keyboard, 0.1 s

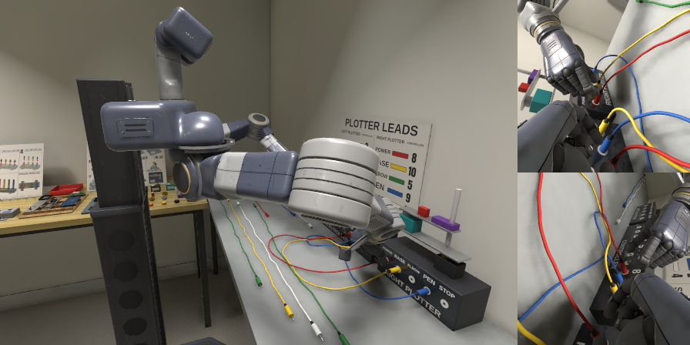R 316 423 632, 53 84 15, -31 2 95, 12, tips 17 27 107, 17 65 107, 6 44 74, -10 40 65, -21 39 59. L 272 420 780, 52 85 -1, -27 18 94, 12, tips 17 -28 106, 17 -67 107, 6 -44 74, -10 -40 63, -22 -39 58. Base. Camera 486, 0 27 96, 100 1 0

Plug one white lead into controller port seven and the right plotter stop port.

R> a10 r6 w3 i1 x2 thumb 0 2 -1 middle 1 0 1 L> a14 r7 w8 q1 x2 ring 0 0 1
